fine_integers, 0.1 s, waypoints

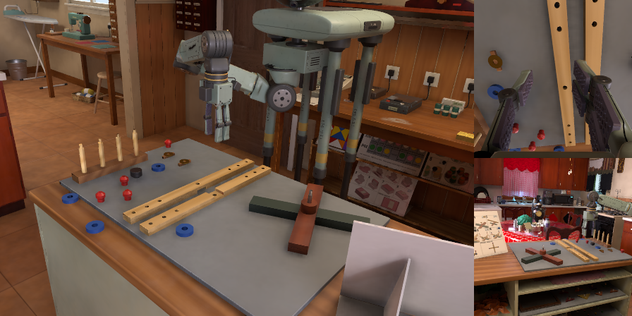R 651 117 160, 0 0 -100, 5 100 0, 50. Base. Camera 1354 914 556, -64 -65 -41, -72 69 4
65093,11723,15972,859,31368,71,5042,0,0,0

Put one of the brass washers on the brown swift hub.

65557,6531,14805,848,31376,-17,5043,3,-21,-10
